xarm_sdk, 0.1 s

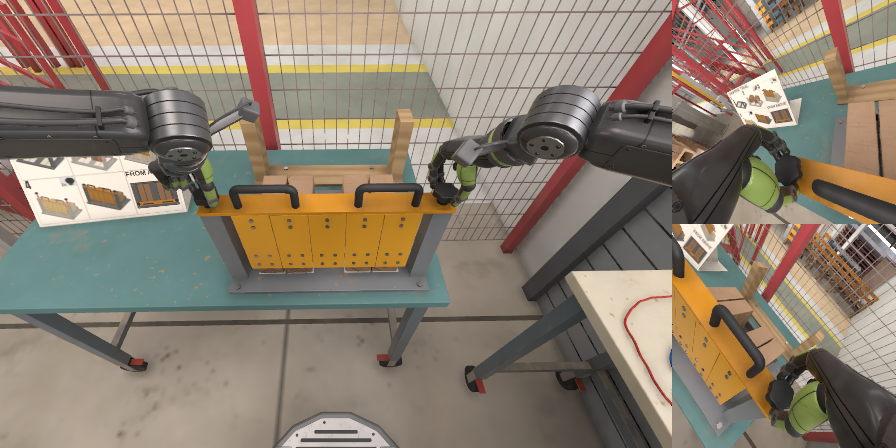R 503 -207 299, 1 -1 -100, 93 36 0, 38, tips 15 20 124, 24 73 126, 6 74 125, -10 40 62, -21 40 56. L 495 243 298, 1 0 -100, -72 -69 0, 38, tips 15 -21 124, 23 -75 125, 6 -74 125, -10 -40 60, -21 -40 54. Base. Head 0 50. Camera 101 0 683, 64 0 -77, 0 -100 0
right.set_servo_cartesian([502.8, -206.7, 299.3, 180.0, 0.9, 111.1])
right.set_gripper_position(338)
right.move_thumb(14.5, 20.4, 124.1)
right.move_index(24.2, 73.1, 125.7)
right.move_middle(5.9, 74.1, 125.3)
right.move_ring(-9.8, 40.1, 61.6)
right.move_little(-20.9, 39.9, 56.0)
left.set_servo_cartesian([494.5, 243.0, 298.0, -179.8, -0.3, -46.4])
left.set_gripper_position(339)
left.move_thumb(15.5, -21.1, 124.0)
left.move_index(23.4, -75.0, 124.9)
left.move_middle(6.1, -73.7, 124.6)
left.move_ring(-9.6, -40.3, 59.5)
left.move_little(-21.2, -39.6, 54.2)
base.move(0.0, 0.0, 0.0)
head.move(0.0, 49.9)

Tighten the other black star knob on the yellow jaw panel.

right.set_servo_cartesian([503.0, -206.0, 301.1, 179.4, 0.5, 88.1])
right.set_gripper_position(206)
right.move_thumb(16.8, 38.4, 120.1)
right.move_index(22.8, 61.9, 123.6)
right.move_middle(5.5, 63.6, 122.2)
right.move_ring(-9.9, 40.0, 59.5)
right.move_little(-21.0, 39.6, 54.6)
left.set_servo_cartesian([494.7, 243.6, 299.0, -179.4, -0.5, -69.4])
left.set_gripper_position(208)
left.move_thumb(16.5, -40.1, 120.0)
left.move_index(22.5, -64.8, 123.0)
left.move_middle(6.1, -65.9, 122.4)
left.move_ring(-9.6, -41.3, 56.5)
left.move_little(-21.2, -40.6, 52.2)
